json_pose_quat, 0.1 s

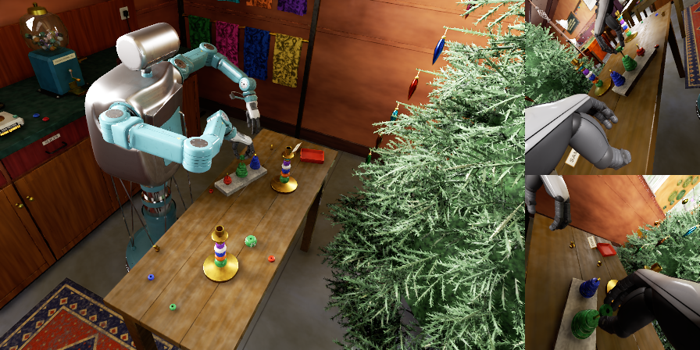R 426 56 140, 0 0 -100, 90 43 0, 19, tips 15 28 124, 24 62 125, 7 62 124. L 402 347 103, 0 0 -100, -62 78 0, 50, tips 15 -14 125, 24 -79 125, 6 -79 125. Base. Camera 704 -1074 1010, -12 76 -64, 98 21 6
{"right": {"position": [0.426, 0.056, 0.140], "rotation": [0.002, -0.534, -0.845, 0.000], "gripper": 0.019, "thumb": [0.015, 0.028, 0.124], "index": [0.024, 0.062, 0.125], "middle": [0.007, 0.062, 0.124]}, "left": {"position": [0.402, 0.347, 0.103], "rotation": [0.000, 0.328, -0.945, -0.001], "gripper": 0.050, "thumb": [0.015, -0.014, 0.125], "index": [0.024, -0.079, 0.125], "middle": [0.006, -0.079, 0.125]}, "base": [0.000, 0.000, 0.000]}

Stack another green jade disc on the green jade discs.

{"right": {"position": [0.426, 0.056, 0.134], "rotation": [0.002, -0.534, -0.845, -0.001], "gripper": 0.004, "thumb": [0.016, 0.033, 0.123], "index": [0.023, 0.059, 0.124], "middle": [0.006, 0.060, 0.124]}}
